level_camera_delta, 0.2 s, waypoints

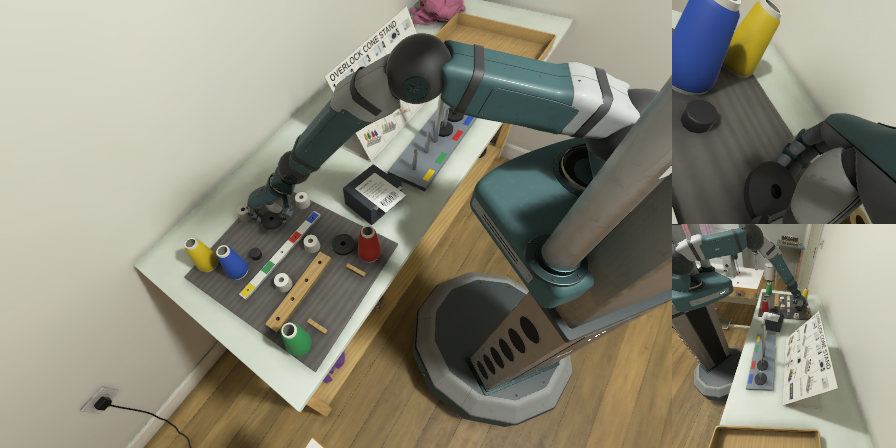R -276 799 553, 0 100 0, -98 0 20, 54, tips 15 10 124, 21 79 125, 4 79 125. Base. Camera 1636, -10 83 54, 99 11 0

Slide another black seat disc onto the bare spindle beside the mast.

R516468508500502500485t500503500i500498500m500499500 B500500500
